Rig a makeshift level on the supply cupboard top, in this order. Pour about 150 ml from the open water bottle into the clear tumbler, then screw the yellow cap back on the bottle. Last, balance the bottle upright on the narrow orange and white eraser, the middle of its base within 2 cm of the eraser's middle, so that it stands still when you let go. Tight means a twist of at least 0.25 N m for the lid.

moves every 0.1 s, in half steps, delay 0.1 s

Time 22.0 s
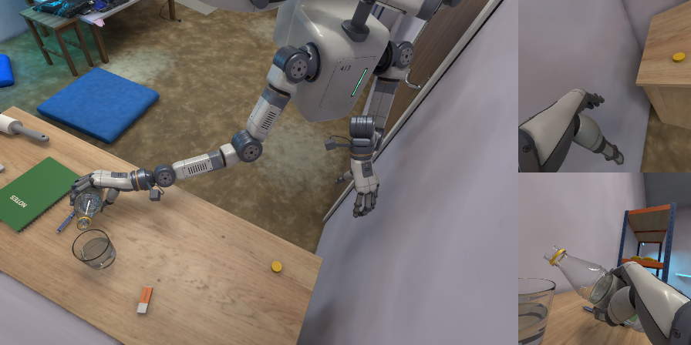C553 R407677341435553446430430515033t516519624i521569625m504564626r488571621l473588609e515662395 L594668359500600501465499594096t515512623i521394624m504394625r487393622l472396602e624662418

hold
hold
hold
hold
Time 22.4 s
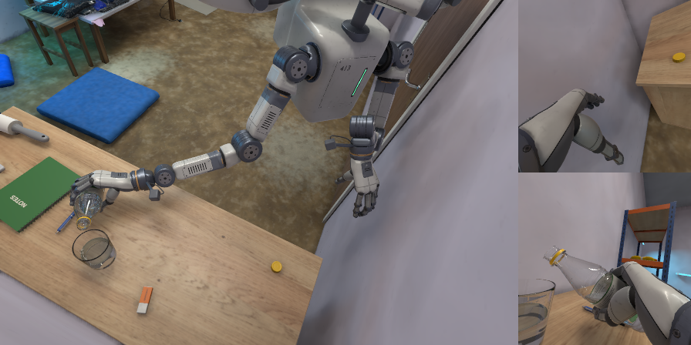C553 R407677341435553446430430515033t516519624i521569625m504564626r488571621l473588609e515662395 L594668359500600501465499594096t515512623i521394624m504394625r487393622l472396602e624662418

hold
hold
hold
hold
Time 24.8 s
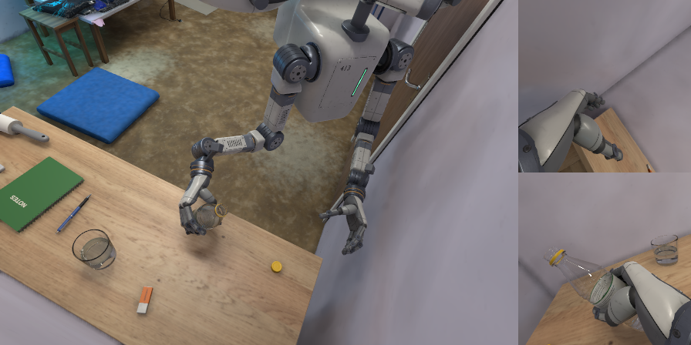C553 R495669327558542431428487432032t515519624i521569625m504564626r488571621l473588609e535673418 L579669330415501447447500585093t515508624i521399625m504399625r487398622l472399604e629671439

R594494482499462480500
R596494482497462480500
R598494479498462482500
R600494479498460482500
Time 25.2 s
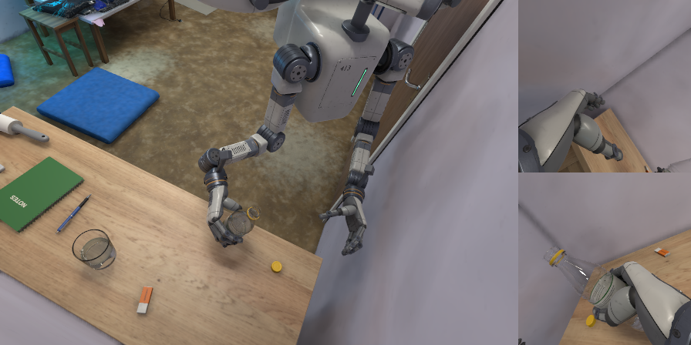C553 R517667324581531451450495414032t515519624i521569625m504564626r488571621l473588609e536673416 L579669330415500447447500585093t515508624i521399625m504399625r487398622l472399604e629671439

R598494481499460480500e512496466
R600494479499462480500e517494462
R600494479498462482500e517492462
R600496479498462482500
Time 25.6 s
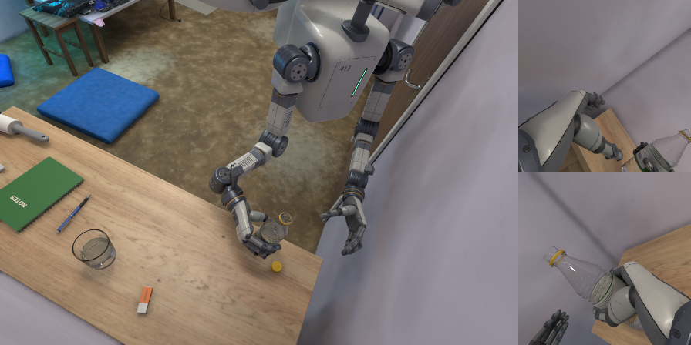C553 R540666320596517477477500403032t515519624i521569625m504564626r488571621l473588609e539672409 L579669330415500447447500585093t515508624i521399625m504399625r487398622l472399604e629671439

R596506482500464482500
R587516483498468484500
R559530488499478490500
R530536494499490496500
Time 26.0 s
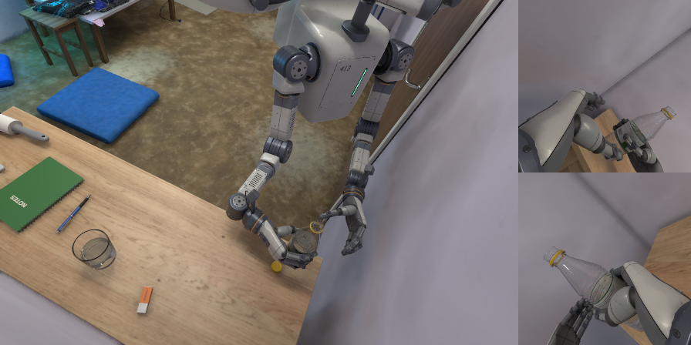C553 R561667317600503505505499400032t515519624i521569625m504564626r488571621l473588609e542669400 L579669330415500447447500585093t515508624i521399625m504399625r487398622l472399604e629671439

R510534499
R502524500500500500500t502510499i500494499m500496499
R500514500t501503500i500498500m500499500
Rt500499500i500501500m500501500r500501500l500501500
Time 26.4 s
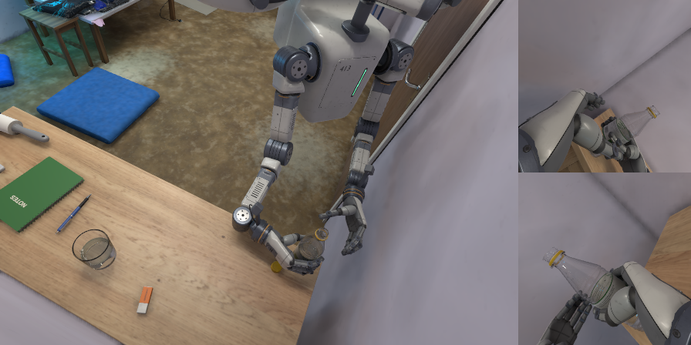C553 R565673317600501510510499400032t515519624i521569625m504564626r488571621l473588609e541668398 L579669330415500447447500585093t515508624i521399625m504399625r487398622l472399604e629671439

Rt499497500i500503500m500503500r500504500
Rt499496500i500504500m500505500r500506500l500504499
Rt500483500i500518500m500525499r500516500l500513494
Rt500480500i500523499m500522499r500515500
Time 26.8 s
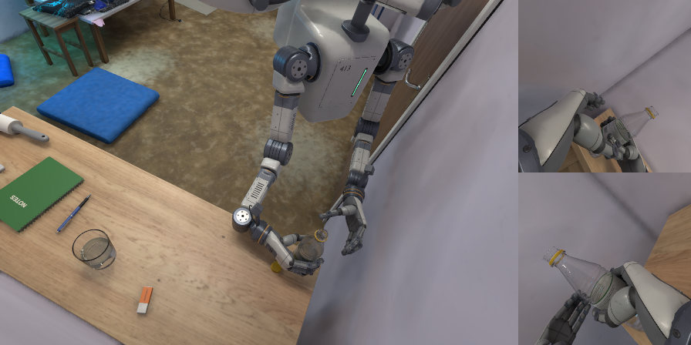C553 R565674317600501509509499400040t515515624i521573625m504567626r488574621l473590609e541668397 L579669330415500447447500585093t515508624i521399625m504399625r487398622l472399604e629671439

Rt500489500i500516499m500517499r500512500l500507497
Rt500501500i500504500r500506500l499503499
Rt500504500i500498500l499499500
Rl499496502
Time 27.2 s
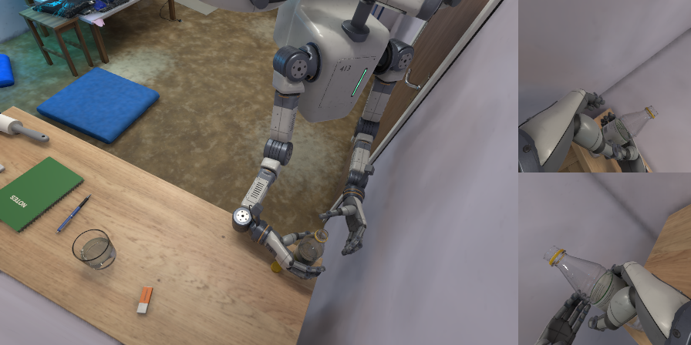C553 R565674317600501509509499400077t515500624i521593625m504590625r488590622l473600605e541668398 L579669330415500447447500585093t515508624i521399625m504399625r487398622l472399604e629671439

Rl500495502
Rl500497501
hold
hold
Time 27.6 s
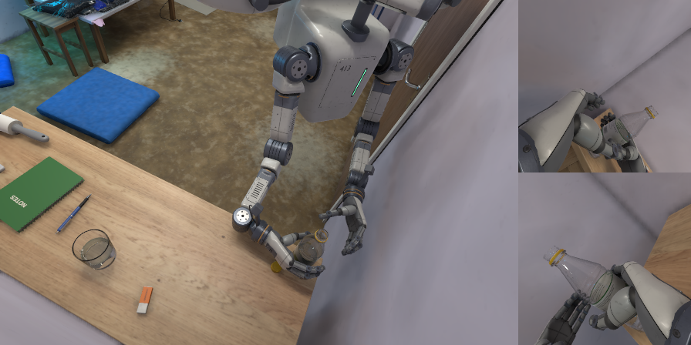C553 R565674317600501509509499400073t515502624i521591625m504591625r488591622l473592608e541668398 L579669330415500447447500585093t515508624i521399625m504399625r487398622l472399604e629671439

hold
Rl499503499
R488498500t500490500i500510500m500511500r500510500l498512495
R470494502l499511495
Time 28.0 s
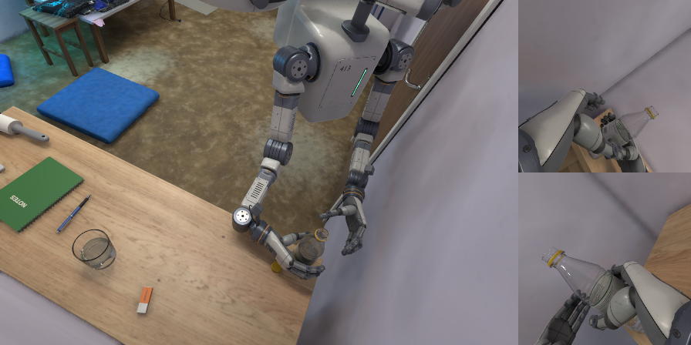C553 R565674317600501509509499400073t515502624i521591625m504591625r488591622l473590609e541668398 L579669330415500447447500585093t515508624i521399625m504399625r487398622l472399604e629671439

R443490499i500507500
R419486494500500502500
R401480486497500508500 L493500495500502500500
R403474480494498519500l500499501 L484504484500506500500
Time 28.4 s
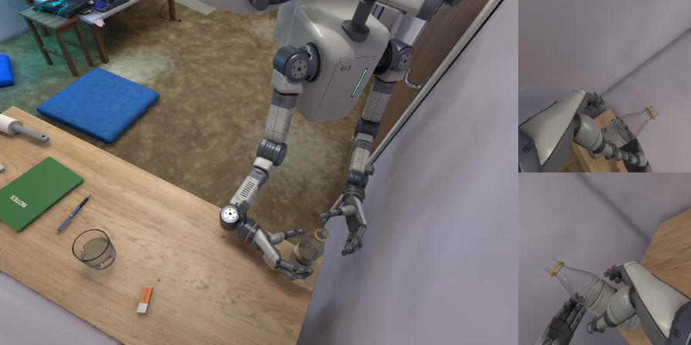C553 R554672316600501509509499400094t515492624i521601625m504601625r488601622l472601604e534667395 L579669330415500447447500585093t515508624i521399625m504399625r487398622l472399604e629671439

R424472475492498529500 L468506472500512500500
R455474476491498539500l500500501 L455508459500518500500
R477476479489498544500 L450506456500518500500
R488476481487498542500 L455506463500514500500
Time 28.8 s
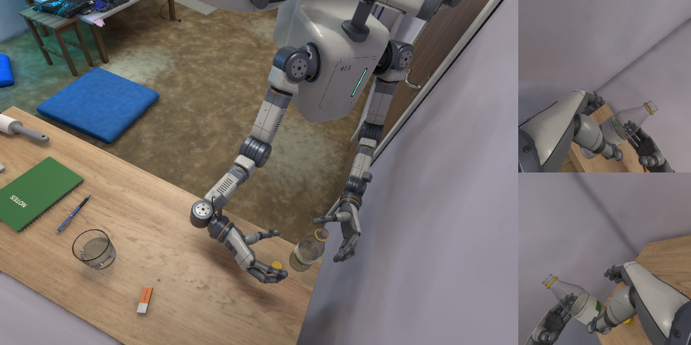C553 R537667312597523510511496401094t515492624i521601625m504601625r488601622l472600605e521661389 L572670324411500454454500589093t515508624i521399625m504399625r487398622l472399604e630668428

R492482487490498532500 L467504476500508500500
R497492494496498515500 L487502490
Le509492491
hold
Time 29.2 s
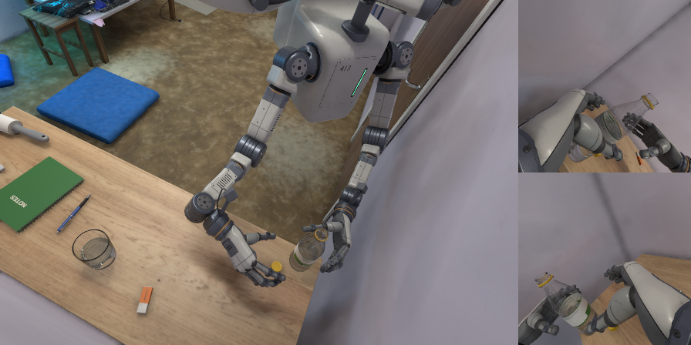C553 R534664309589545509514493401094t515492624i521601625m504601625r488601622l473599605e517659387 L565671319408500461461500592093t515507624i521399625m504399625r487398622l472399604e629663419

hold
L500500500e511496493
Le515492490
hold
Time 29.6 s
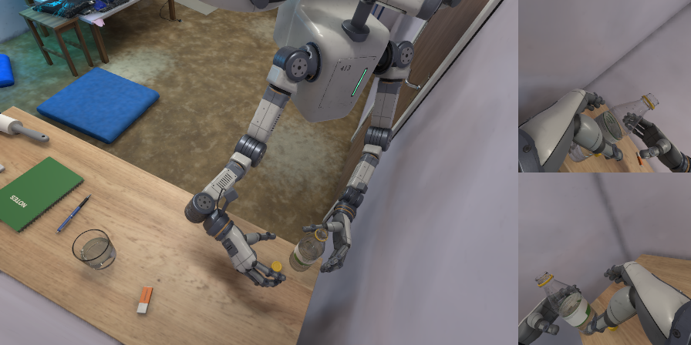C553 R534664309589545509514492401094t515492624i521601625m504601625r488601622l473599605e517659387 L565671319408500461461500592093t515507624i521399625m504399625r487398622l472399604e631661417

Le511492491
hold
R500500498 L502500498t500498500i500502500m500503500r500502500l500502501e516486486
R497494494498500512500 L489500491500502500500t500495500i500506500m500505500r500505500l500504502e510474470
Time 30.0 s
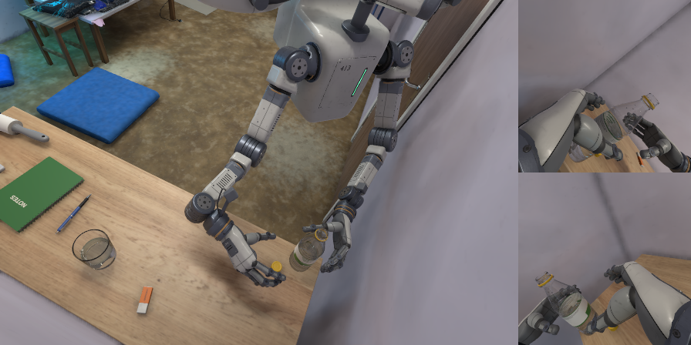C553 R535664309589545509514493401094t515492624i521601625m504601625r488601622l473599605e517659387 L565671319408500461461500592093t515507624i521399625m504399625r487398622l472399604e633660416

R495484489492500531500 L474504483500506500500t500495500m500505500r500505500e496464456
R492478485489498542500 L463504480500508500500t500495500i500504500m500505500r500505500e480462452
R492478483487496544500 L461502481500506500500m500501500r500504500l501503501e468462458
R494478483487498542500 L467500482500504500500t500499500i500501500m500501500r500501500l501500500
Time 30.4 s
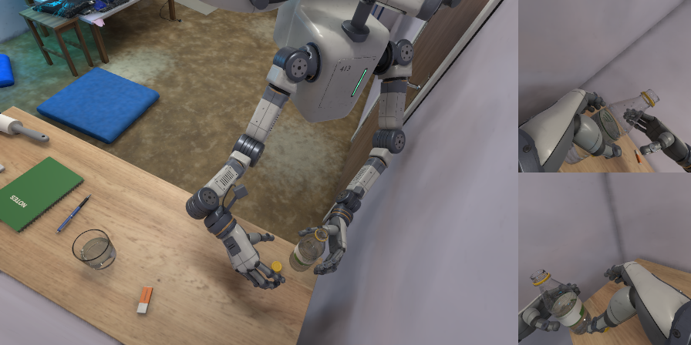C553 R533662307579561507516491402094t515492624i521601625m504601625r488601622l473599605e515657386 L560671317407500464464500593082t515502624i521405625m504405625r488404622l472402606e632653407

R494478485487498542500 L474500487t500496500i500503500m500502500r500507500l500506503
R496482486489496542500 L485500492502502500500t500499500i500502500m500501500r500501500l500507503
R501486490489492542500e494484487 L494500497t500495500i500506500m500505500r500505500l500502501
R501492494492494529500 Lt499500500i500506500m500505500r500505500l500507501
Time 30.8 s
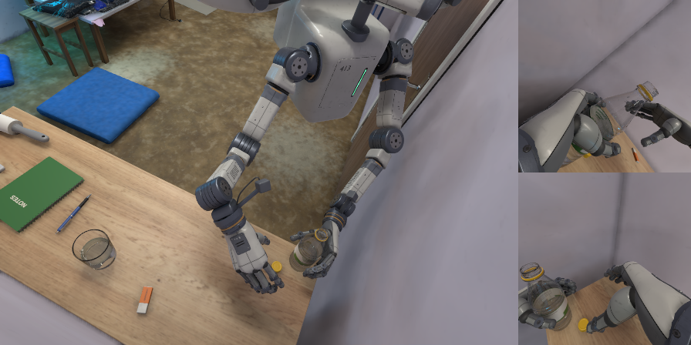C553 R531659303555584502521489403094t515492624i521601625m504601625r488601622l473599605e512653383 L554671314406500467467500594076t515499624i521408625m504407625r488409622l472408608e626648403

R500496498495498511500 Lt500501500i500506500m500505500r500505500l500505501
R500500500 Li500506500m500505500r500505500l500506500
Li500505500m500505500r500505500l500504500
Li500505500m500505500r500505500l500504500
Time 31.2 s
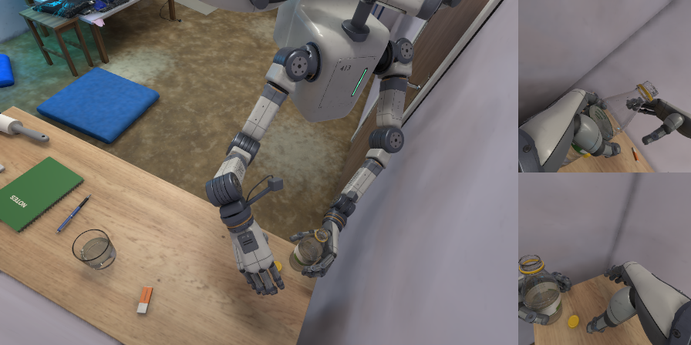C553 R530658303543590500525488404094t515492624i521601625m504601625r488601622l473599605e511652382 L554671314406500467467499594070t515499624i521415625m504413625r488414622l472415609e626648403

Li500505500m500505500r500505500l500505500
Li500505500m500505500r500505500
Li500505500m500505500r500505500l500504500
Ri500501500m501500500r500498500 Li500505500m500505500r500505500l500505500
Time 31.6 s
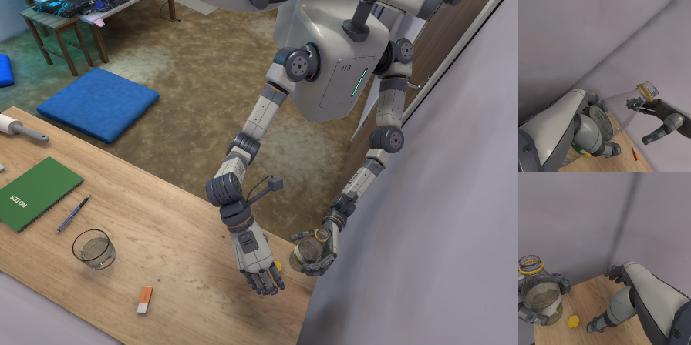C553 R530658303543590500525488404094t515492624i521601625m504601625r488601622l473599605e511652382 L554671314406500467467499594064t515499624i521422625m504419625r488421622l472421609e626648403

Rt500498500i501503500m501502500r500477498l500492503 Li500505500m500505500r500505500l500505500
Rt500496499i502504499m502503500r501448480l503463502 Li500505500m500505500r500505500l500505500
Rt500496499i502503499m502504500r502445455l507443479 Li500505500m500505500r500505500l500505500
Rr503467452l506453454 Li500505500m500505500r500505500l500505500
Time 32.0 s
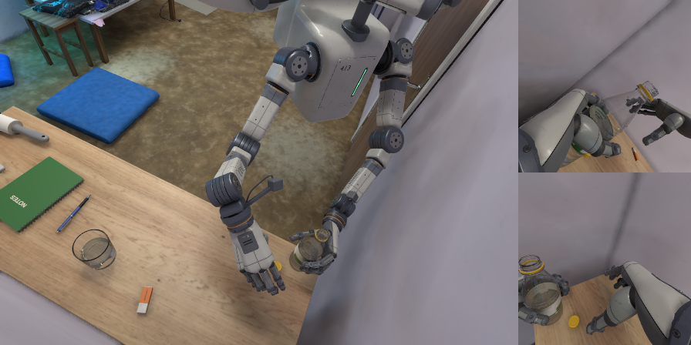C553 R530658303543590500525488404096t515490624i522604625m505603625r488573618l473585610e511652382 L554671314406500467467499594058t515499624i521428625m504425625r488427622l472426609e626648403

Rm501502500r501490470l503480456 Li500505500m500505500r500505500l500499500
Rl500498478 Li500505500m500505500r500505500
Rr500500498l500501492 Li500505500m500505500r500505500
Rr500500498l500501497 Li500502500m500505500r500505500
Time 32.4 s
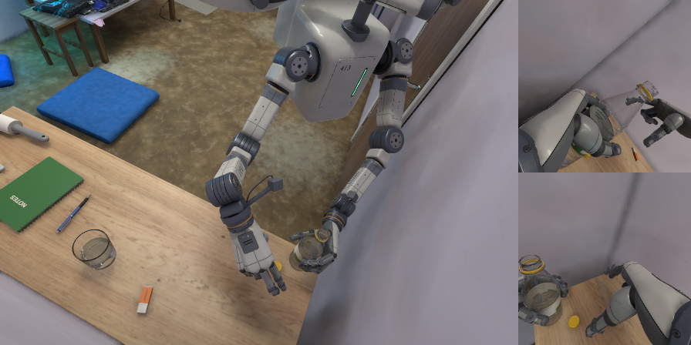C553 R530658303543590500525488404096t515488623i523606624m506606625r490539571l479538563e511652382 L554671314406500467467499594052t515500624i521434625m504432625r488433622l472427609e626648403

R502500500499498504500t500506502i500490502m500493500r500501496l500501497 Li500499500m500505500r500505500
R508502503496488517500t500511501i500484501m500488500 Lm500505500r500505500
R515506506491478527500t500511501i500486501m500488500 Lm500505500r500505500
R522514513490470530500t500511500i500490500m500488500 Lm500505500r500500499
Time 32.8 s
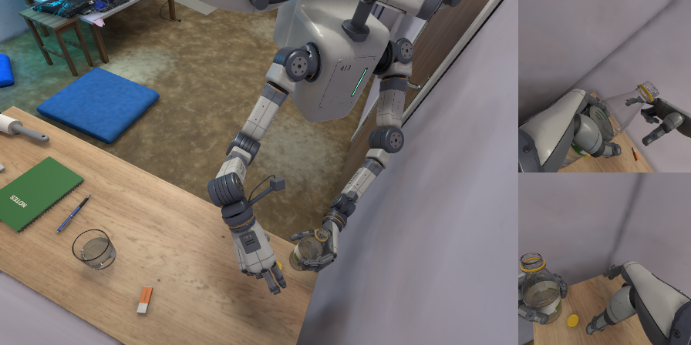C553 R531658303538592501530488405089t515493625i523596626m506599625r490540567l478539560e511652382 L554671314406500467467499594049t515500624i521435625m504438625r488439622l472427609e626648403

R525520519491466525500t500510500i500490500m500488500 Lm500505500r500499499
R529522523493464523500t500511500i500496500m500488500 Lm500505500
R531526524495464523500t500509500i500496500m500495500 Lm500505500
R532538526495462523500t500503500i500497500m500496500 Lt500498500i500501500m500501500r500499500
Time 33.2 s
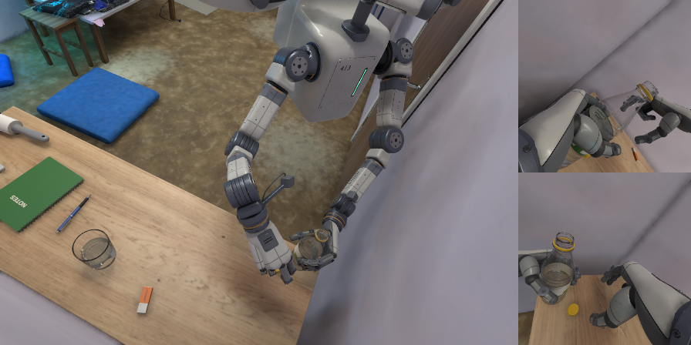C553 R535662306518598501554491416061t515507625i523583626m506584625r490540567l478539559e510651382 L554671314406500467467499594046t516500624i521434625m504444626r488439621l472427609e626648403

R527550525495464521500t500503500 Lt500490501i500504499m500501499r500500501
R523564519496472515500t500503500m500496500r500500499 Lt500483501i500508498m500503498r500501500l500501500
R516568514497482510500t500499500m500499500 Lt500480500i500509497m500505497r500502499
R507558507499490506500t500506499i500496499m500497499r500500499 Lm500507496r500503499
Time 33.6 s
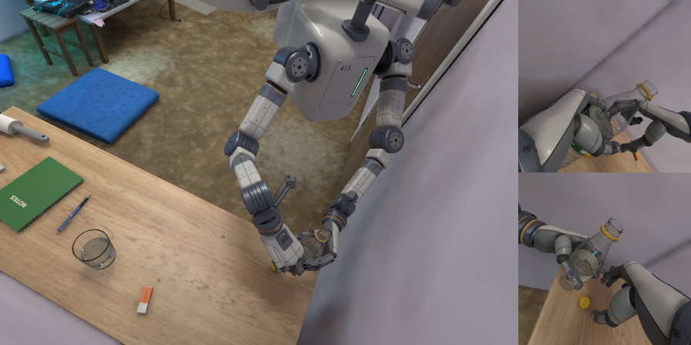C553 R541673311502600500574499433052t515513625i523580626m506580626r490540566l478539559e510653385 L554671314406500467467499594040t516495625i521436625m504444626r488439622l472427609e626648403

R504540503t500501500i501500500m500501500r501500500 L500498500t499486500i500505499l500501500
R502522502m500502500r500500501 L498486500t499489500m500506497
R502508502500500500500t500498500i502502500 L499476504498500500500r500502499l500501500
R502502502 L505468522e534516516
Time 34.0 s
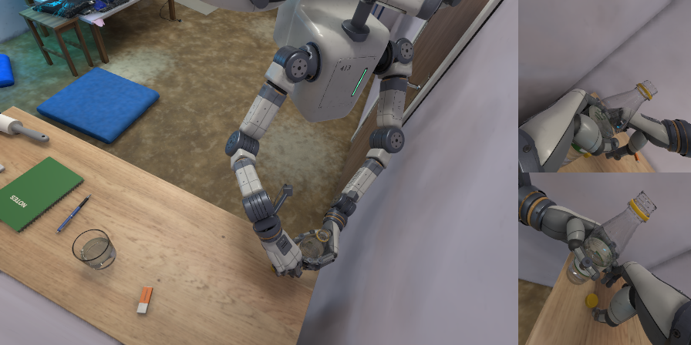C553 R541682312500600500577500436050t515515624i523580625m506579625r490540566l479539559e511656387 L554671314406501466466499594032t515490625i520440623m504446625r487440621l472428609e627649403

L511468541494500503500e550522526
L514480549e550524530
Ri499500500 L514488545494500501500e540522531
L510492533
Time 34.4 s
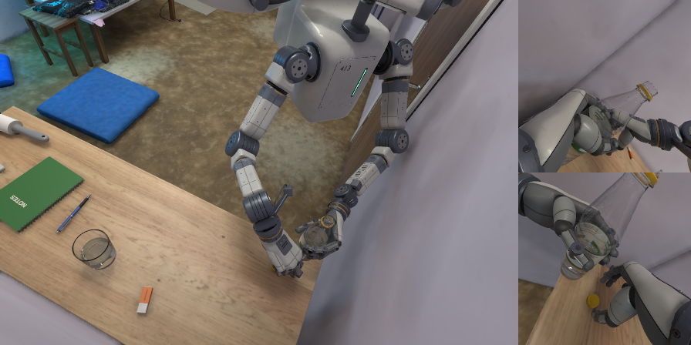C553 R542682312500600500577500436052t515514624i525580625m506580625r490540567l478539559e511656387 L556665321406498466466501594032t515490625i521439624m504446625r487441621l472428609e636653408

L507494521
R502500500 L500498500
hold
hold
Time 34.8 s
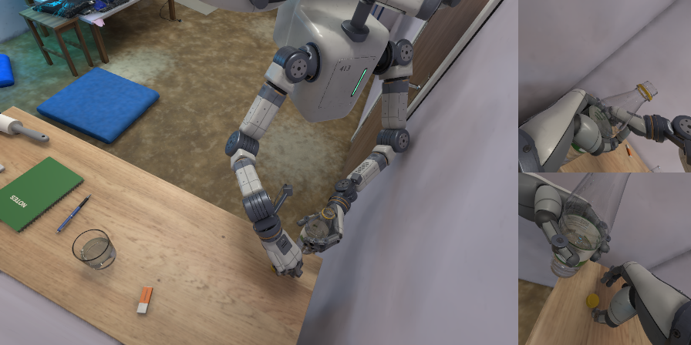C553 R542682312500600500577500436052t515514624i524580625m506580625r490540567l478539559e511656387 L557665325406498466466503594032t515490625i521439624m504446625r487441621l472429609e638655411

hold
hold
hold
Le493510509
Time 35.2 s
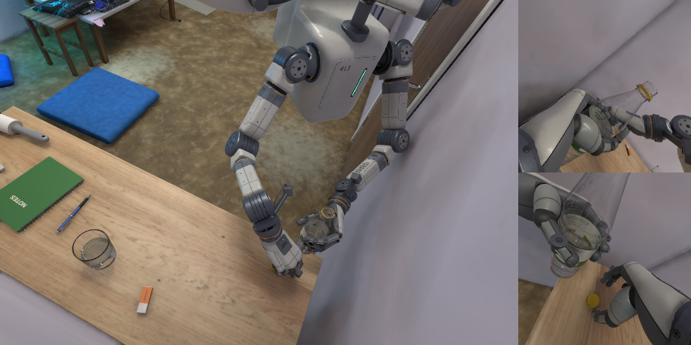C553 R542682312500600500577500436052t515514624i524580625m506580625r490540567l478539559e511656387 L557665325406498466466503594032t515490625i521439624m504446625r487441621l472429609e638655411

Le484520520
Lt502490500i500505499r500501500l500501500e479524523
Le480520521
Le480516519
